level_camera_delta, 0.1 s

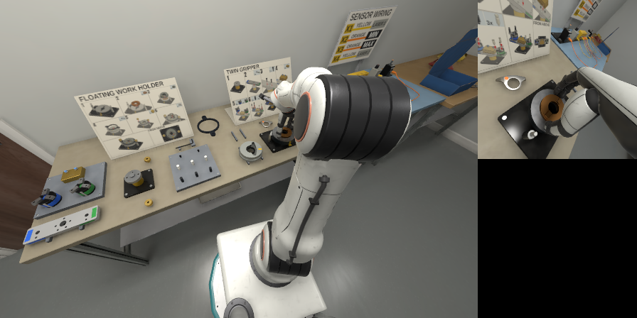R 247 567 645, 0 100 1, 71 0 70, 79, tips 21 16 177, 34 117 178, 8 116 178, -14 58 90, -31 56 81. Base. Camera 1478, 0 78 62, 100 0 0

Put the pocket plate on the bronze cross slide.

R498487497500500500516t500490500i500511500m500512500r500500503l501500502
